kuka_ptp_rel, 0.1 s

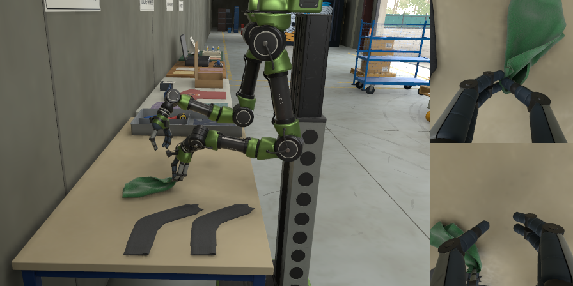R joints -2 1 108 31 -79 134, 518 -148 940, 4 4 -100, -64 -76 -5, 40, tips 0 -29 145, 12 28 146, -12 28 147. L joints -14 -21 117 30 -53 121, 422 99 886, 31 0 -95, 49 -85 16, 0, tips 0 9 144, 12 -3 147, -12 -4 146. Torso joints 713. Base. Camera 251 1595 1556, 0 -95 -32, -100 -1 2

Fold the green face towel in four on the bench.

R: GRIP(40.8)
L: GRIP(0.2)
